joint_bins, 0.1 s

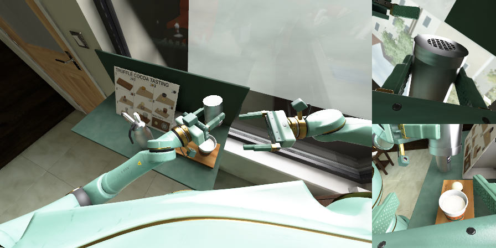R joints 61 94 -93 128 -28 42 -120, 297 -230 300, 22 91 -34, 97 -23 1, 110. L joints 21 15 -60 121 3 -31 51, 359 -129 336, 54 -84 4, 81 51 -28, 59. Torso joints 494. Base. Head -6 55. Camera 97 -8 661, 57 -6 -82, -10 -99 0

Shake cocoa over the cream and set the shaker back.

128 128 128 128 128 128 128 255 115 123 130 104 106 147 115 107 128 128 128 128 128 128
